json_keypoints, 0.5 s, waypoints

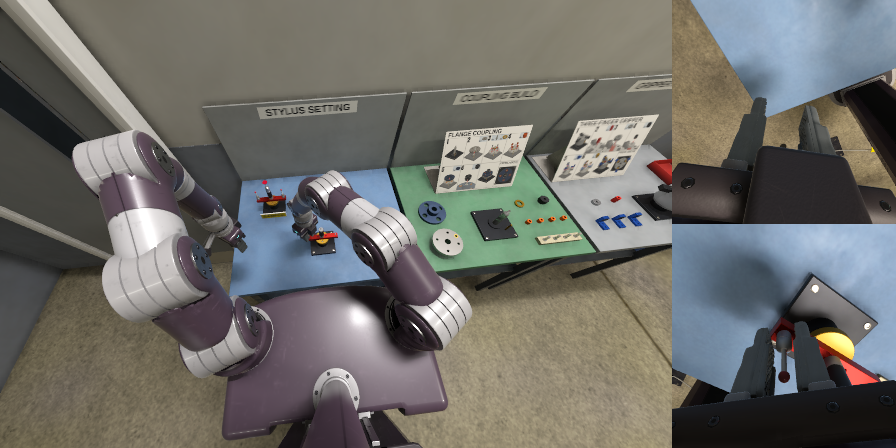R 452 66 951, 0 0 -100, 71 -71 0, 22. L 373 298 1081, 1 0 -100, -56 -83 0, 34. Base. Camera 10 -5 1792, 50 -5 -86, -11 -99 0
{"right": {"points": [452.2, 66.1, 1071.3, 436.9, 80.7, 951.4, 466.6, 51.1, 951.3]}, "left": {"points": [371.9, 297.7, 1200.7, 357.5, 275.6, 1080.6, 387.8, 320.1, 1080.9]}, "base": [0.0, 0.0, 0.000]}

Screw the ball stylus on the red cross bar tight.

{"right": {"points": [451.3, 66.8, 1071.4, 430.6, 63.1, 951.4, 472.1, 69.0, 951.4]}, "left": {"points": [371.7, 297.6, 1200.8, 357.3, 275.6, 1080.7, 387.6, 320.0, 1081.0]}}
